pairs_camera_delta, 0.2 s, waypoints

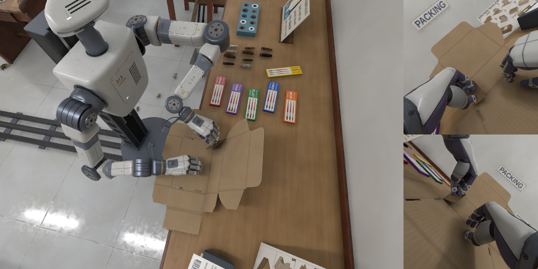R -27 136 879, 64 32 70, 76 -40 -51, 13, tips 15 34 124, 21 61 125, 4 61 126, -12 61 122, -27 64 109. L 35 32 883, 38 58 73, -77 -25 59, 8, tips 15 -35 125, 21 -58 126, 4 -59 125, -12 -60 122, -28 -61 109. Base. Camera 1676, -3 -42 -90

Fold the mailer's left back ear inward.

R: position x=+2 y=+6 z=+11 rotation rx=+0.2 ry=-0.9 rz=+0.3 grip=+30 thumb thumb_x=+2 thumb_y=-30 thumb_z=+2 index index_x=+0 index_y=-1 index_z=+0 middle middle_x=+0 middle_y=-1 middle_z=+0 ring ring_x=+0 ring_y=+0 ring_z=+0 little little_x=-1 little_y=+0 little_z=+0 | L: position x=+10 y=+24 z=+0 rotation rx=+0.5 ry=-3.2 rz=-5.1 grip=+1 thumb thumb_x=+0 thumb_y=+0 thumb_z=+0 index index_x=+1 index_y=-2 index_z=+0 middle middle_x=+0 middle_y=+0 middle_z=+0 ring ring_x=+0 ring_y=-1 ring_z=+0 little little_x=+0 little_y=-1 little_z=+0 | base forward=+0 left=+0 turn_left=+0.0
